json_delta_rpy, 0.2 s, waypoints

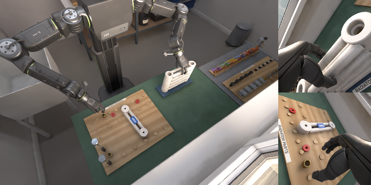R 412 -324 901, 0 0 -100, 85 52 0, 54, tips 12 6 104, 20 73 106, 5 72 105, -9 34 56, -18 33 50. L 506 264 959, 1 23 -97, -100 9 1, 50, tips 13 -8 105, 21 -70 106, 6 -71 105, -8 -35 47, -18 -35 43. Base. Camera 838 -348 1642, -43 33 -84, 59 81 2

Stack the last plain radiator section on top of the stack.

{"right": {"position": {"x": 5.3, "y": 5.3, "z": -26.7}, "rotation": {"roll": 0.1, "pitch": 0.1, "yaw": -0.5}, "thumb": {"thumb_x": 0.1, "thumb_y": 0.7, "thumb_z": 0.0}, "index": {"index_x": 0.0, "index_y": 0.2, "index_z": 0.0}, "middle": {"middle_x": 0.0, "middle_y": 0.2, "middle_z": 0.0}, "ring": {"ring_x": 0.0, "ring_y": 0.1, "ring_z": 0.1}, "little": {"little_x": 0.2, "little_y": 0.0, "little_z": 0.0}}, "left": {"position": {"x": -0.2, "y": 0.5, "z": 0.6}, "rotation": {"roll": 0.0, "pitch": 0.1, "yaw": 0.0}, "grip": 0.65, "thumb": {"thumb_x": 0.0, "thumb_y": 1.0, "thumb_z": 0.0}, "index": {"index_x": -0.6, "index_y": -1.4, "index_z": 0.1}, "middle": {"middle_x": -0.7, "middle_y": -1.3, "middle_z": 0.1}, "ring": {"ring_x": -0.1, "ring_y": 0.5, "ring_z": -0.2}, "little": {"little_x": 0.3, "little_y": 0.0, "little_z": 0.0}}, "base": {"forward": 0.0, "left": 0.1, "turn_left": 0.0}}
